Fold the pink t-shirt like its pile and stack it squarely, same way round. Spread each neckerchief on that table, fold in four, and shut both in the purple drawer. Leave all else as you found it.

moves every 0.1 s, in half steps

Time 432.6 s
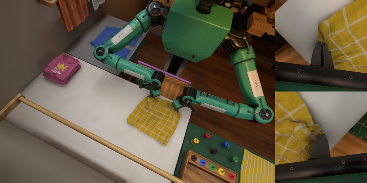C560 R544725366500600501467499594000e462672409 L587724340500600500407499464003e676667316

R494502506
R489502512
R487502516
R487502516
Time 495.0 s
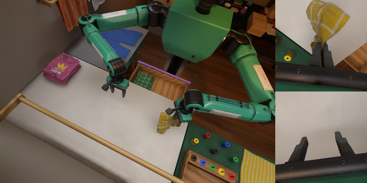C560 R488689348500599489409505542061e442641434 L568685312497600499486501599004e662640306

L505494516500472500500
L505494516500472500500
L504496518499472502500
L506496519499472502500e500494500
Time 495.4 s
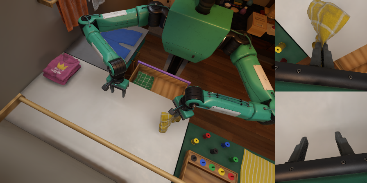C560 R488689348500599489409505542061e442641434 L568684315496600498465501594004e662640307

L506496519499472502500
L506496519500472500500
L504496518500472500500
L504496518499474502500
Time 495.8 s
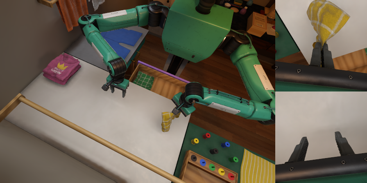C560 R488689348500599489409505542061e442641434 L569684319496600496444501583004e662640306

L506498519499474502500
L506498519499472502500
L504498518499474502500
L505498516500476500500
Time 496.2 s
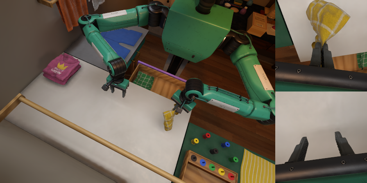C560 R488689348500599489409505542061e442641434 L570684323496600495428501570004e662640307

L505498516500476500500
L505498516499476502500
L505498516499476502500
L506498514500478500500
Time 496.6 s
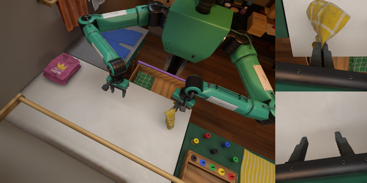C560 R488689348500599489409505542061e442641434 L571684326496600494418500557004e662641307

L506498514500480500500
L504498514498482499500
L504498509497488501500
L503498504499496502500
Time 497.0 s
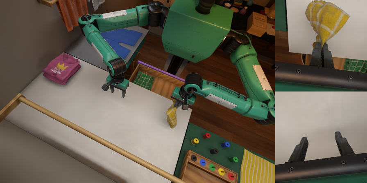C560 R488689348500599489409505542061e442641434 L571684328497600492411501546004e661641306

hold
hold
hold
hold
B496500500
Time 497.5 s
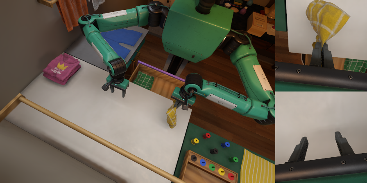C560 R488689348500599489409505542061e442641434 L571684328497600493412500547004e661641307

B484498500
B470497501
B457495501
R504492509497500501500 B448494501
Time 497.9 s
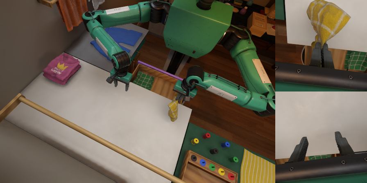C560 R493688361500599489409505542061e446641445 L576684342496600493412500547004e665641318

B443494501
B444494502
B449495502
B458496501
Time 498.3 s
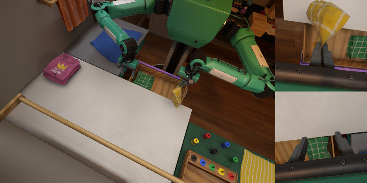C560 R501688383500599488409505541061e454641467 L585683365497600492411500546004e674641341

B471497500
B485498500
L499500497
hold
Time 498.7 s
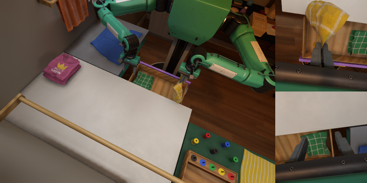C560 R503689389500599488409505541061e457642475 L586684370497600492411500546004e676641349

hold
L503494506500500500500
hold
L503498504
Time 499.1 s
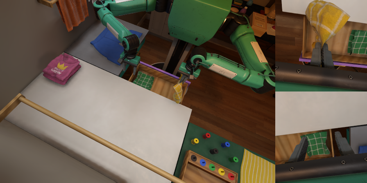C560 R503688389500599488409505541061e457641475 L586683370497600493411501546004e676641348

R500500500
hold
hold
hold
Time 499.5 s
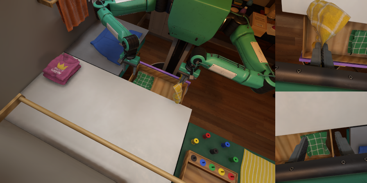C560 R503689388500599489409505541061e457641475 L586684370497600493411501546004e676641348

hold
hold
hold
hold
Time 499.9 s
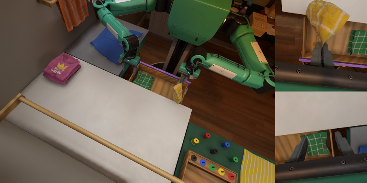C560 R503689388500599489409505541061e457641475 L586684370497600493411501546004e676641348

L508498511500498500500
L513500523
L516502529500496500500
L518502530
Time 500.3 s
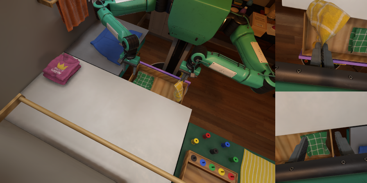C560 R503689388500599489409505541061e457641475 L589684374497600493410501544004e677642349

L517504532500496500500
L517508532
L516512529500496500500
L514514525
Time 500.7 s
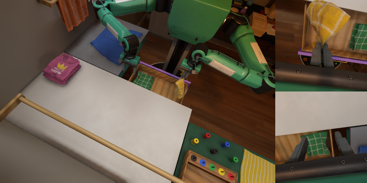C560 R503689388500599489409505541061e457641475 L592686380497600493409501542004e678643349

L511522522
L510528519
L509538516
L507544513501500503500
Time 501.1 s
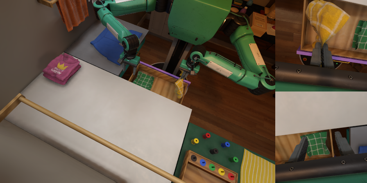C560 R503689388501599489409505541061e457641475 L593694384497600493409501542004e678647350

L504546509
L503544506
L503538504
L502536501
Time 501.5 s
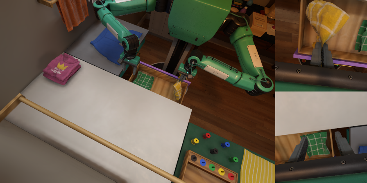C560 R503689388500599489409505541061e457641475 L594703385496600493409500542004e680653351

L502532501e500512504
L503530504e501510503
L501524503
L502520501
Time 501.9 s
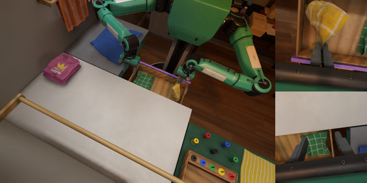C560 R503689388500599489409505541061e457642475 L594709385497600493409500542004e680656352

L502510501
hold
hold
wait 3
L502508501
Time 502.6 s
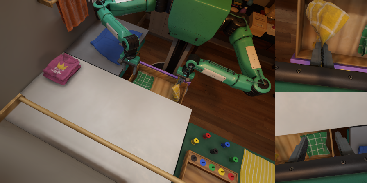C560 R503689388500599489409505541061e457642475 L594711385496600493409500542004e680657352

L501518503
L501522503
L499522502498500499500
L501524503
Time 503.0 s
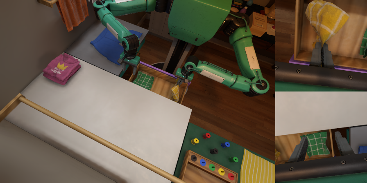C560 R503689388500599489409505541061e457642475 L594715385497600493409500542004e680659352

L498526504
L493528505
L487528507
L483530511
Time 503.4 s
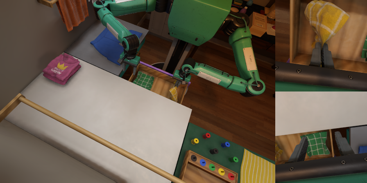C560 R503689388500599489409505541061e457642475 L592721386497600492409501542004e678663353

L476532515
L475530514
L475530514e470516505
L475532514e468516505
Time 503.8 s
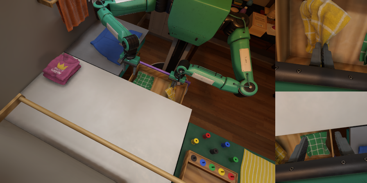C560 R503689388500599489409505541061e457641475 L587728388497600492409501542004e671668355

L474530515
L472530514
L474528515
L474528515
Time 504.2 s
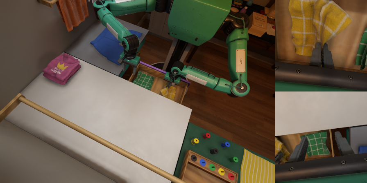C560 R503689388500599489409505541061e457642475 L580736392497600492409501542004e664672356

L475528514
L477526513
L478524511
L478520511
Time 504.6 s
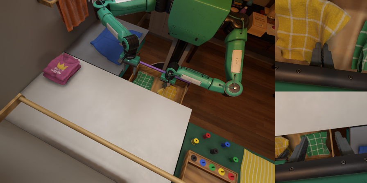C560 R503689388500599489409505541061e457642475 L574742394497600492409501542004e658676359

L483518511
L485516510
L486512509
L487510507
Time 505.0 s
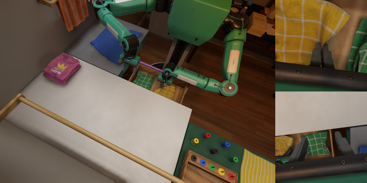C560 R503689388501599489409505541061e457642475 L570746396497600492409501542004e654679361

L490508506e487500502
L495504504
hold
hold
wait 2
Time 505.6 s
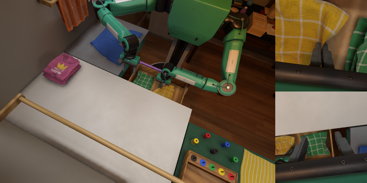C560 R503689388501599489409505541061e457641475 L569747397497600492409501542004e652679361

L496500503500500500540
L494500503500500500540
L493500505499500502534
L490498506
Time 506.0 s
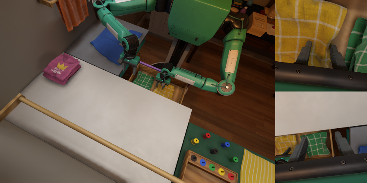C560 R503689388501599489409505541061e457641475 L567747397497600492409501542044e651680361

L490500506
L491500504502498501500
L493500505
L493500505
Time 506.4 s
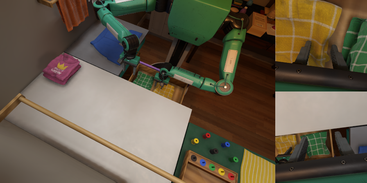C560 R503689388501599489409505541061e457641475 L565748398496600493409500542044e649680362

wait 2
L502498501
hold
L502496501
L502488501
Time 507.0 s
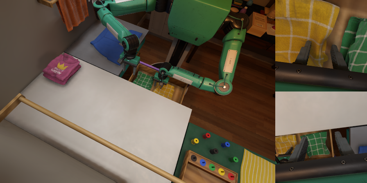C560 R503689388501599489409505541061e457641475 L564748399496600493409500542044e648681363

L504480502500502500500
L504478502
L501476503
L500474504
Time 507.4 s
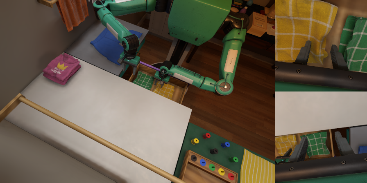C560 R503689388501599489409505541061e457641475 L564743399496600493409500542044e648679362

L500476504
L501484503
hold
hold
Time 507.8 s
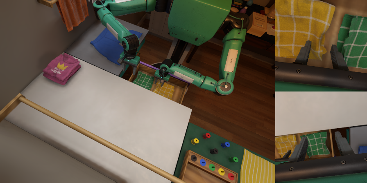C560 R503689388501599489409505541061e457641475 L564740400496600493409500542044e647678361

L502500501
L500498504500500500481
L487488516e474492502
L473478529499500497500
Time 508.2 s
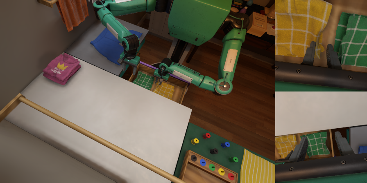C560 R503689388500599489409505541061e457641475 L563739401497600493409500542025e645677361

L461474543
L453476550501500498500
L455484551502500496500
L459494546
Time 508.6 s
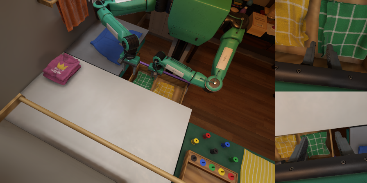C560 R503689389501599489409505541061e457641475 L552735412500600494409502542025e632678366

L461504543499500497500
L465512540499500497500
L474516532
L483520523500500500500e477506517
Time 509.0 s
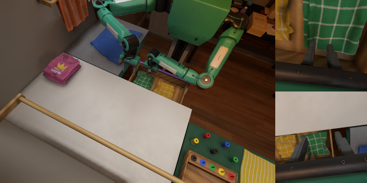C560 R503689389501599489409505541061e457641475 L544738420502600493409504542025e622680373

L492522514
L499522506
L501524503
L501526503
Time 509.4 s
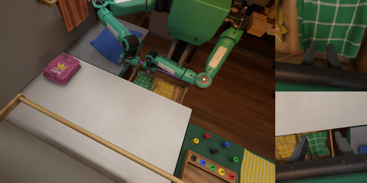C560 R503689388501599489409505541061e457642475 L544744421502600493409504542025e620682375

L501526503
L502524501
L502514501
hold
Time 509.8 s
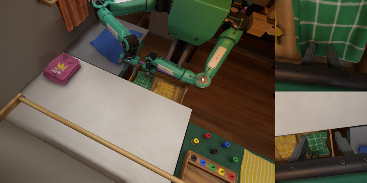C560 R503689388501599489409505541061e457642475 L543748421501600493409504542025e621684376

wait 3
L502500501
hold
L502502501
hold
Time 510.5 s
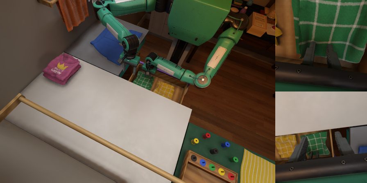C560 R503689388501599489409505541061e457642475 L543748421501600493409504542025e621684376

hold
L502500501
hold
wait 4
L503500499
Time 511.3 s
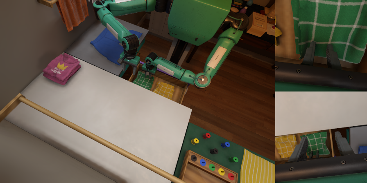C560 R503689388501599489409505541061e457642475 L543749421501600493409504542025e621685376

hold
L502502501
hold
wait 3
L503500499
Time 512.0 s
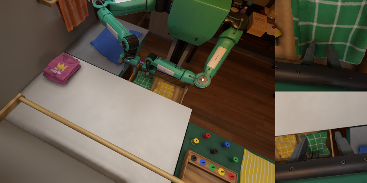C560 R503689388501599489409505541061e457642475 L543749421501600493409504542025e621685376

hold
L504502502
hold
L502500501
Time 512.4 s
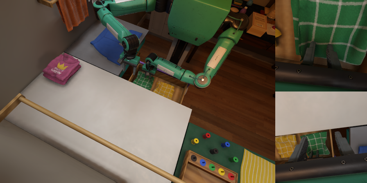C560 R503689389501599489409505541061e457642475 L544750421501600493409504542025e621685377

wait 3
L502500501
hold
L502500501
hold
hold
L502502501
hold
hold
L505500498500500500518
L514500494
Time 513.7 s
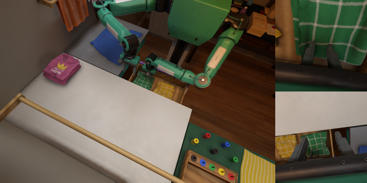C560 R503689389501599489409505541061e457642475 L544750421501600494409504542037e621685376

L516500495
hold
hold
L503500499
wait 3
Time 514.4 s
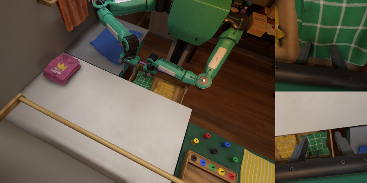C560 R503689389501599489409505541061e457642475 L545750420501600494409504542043e623685375

L508500498500500500518
L514500494
L514502494
hold
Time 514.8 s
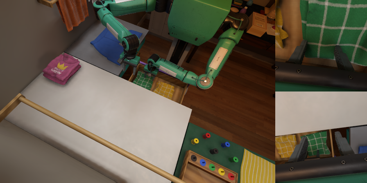C560 R503689388501599489409505541061e457642475 L547750419501600494409503542061e625685374

hold
hold
L504500500
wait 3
L507500499499500497517
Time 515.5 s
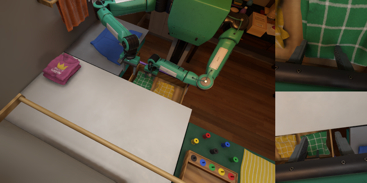C560 R503689389501599489409505541061e457642475 L547750419501600494409503542061e625685374

L514500494
L515500492
L509502496
hold
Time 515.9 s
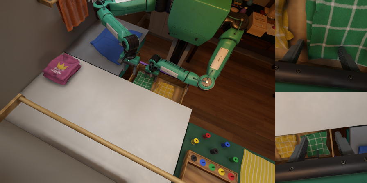C560 R503689388501599489409505541061e457642475 L549750418501600494409504542078e627685373

hold
hold
hold
L502490501
L504480500
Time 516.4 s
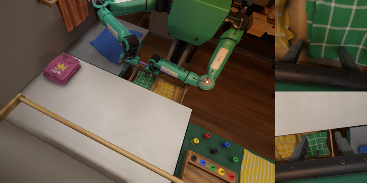C560 R503689388501599489409505541061e457642475 L549749418502600494409504542078e627685373

L504472500
L504466500
L502464501
L503466499
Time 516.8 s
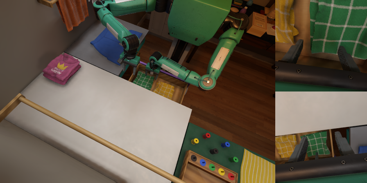C560 R503689388501599489409505541061e457642475 L550742418502600494409504542078e626683372

L502470501
L502476501
L504486502
L504494500
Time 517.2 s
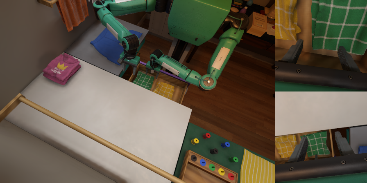C560 R503689389501599489409505541061e457642475 L550738418502600494409504542078e626681371

hold
L502498501
L502496501499500502460
L502488501499504502460
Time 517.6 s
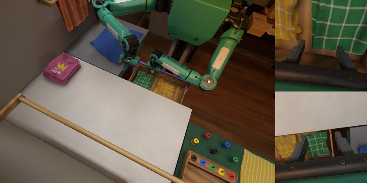C560 R503689388501599489409505541061e457642475 L550737418501600493410504543059e626681371

L503480499502508501460
L504476500502510501476
L505474498500510500500e499480488
L507472499500512500500e500478487
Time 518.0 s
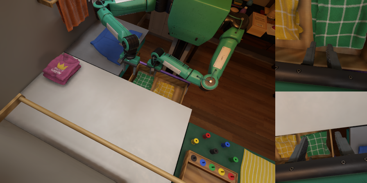C560 R503689388501599489409505541061e457641475 L551732418501600494413504549024e626678369

L508472498502514501500
L508474498502514501500
L508476498502516501500
L510476498502518501500
